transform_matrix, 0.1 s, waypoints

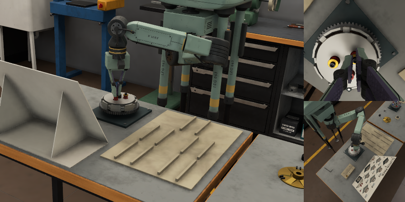R 648 -51 98, 0 0 -100, 71 -70 0, 5. Base. Camera 1826 770 655, -80 -45 -38, -51 86 5
matrix: 0.701 0.713 0.003 0.648 0.713 -0.701 -0.001 -0.051 0.002 0.003 -1.000 0.098; gripper: 0.005
base: 0.000 0.000 0.000

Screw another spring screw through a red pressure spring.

matrix: 1.000 0.012 0.002 0.649 0.012 -1.000 -0.002 -0.052 0.002 0.002 -1.000 0.097; gripper: 0.000
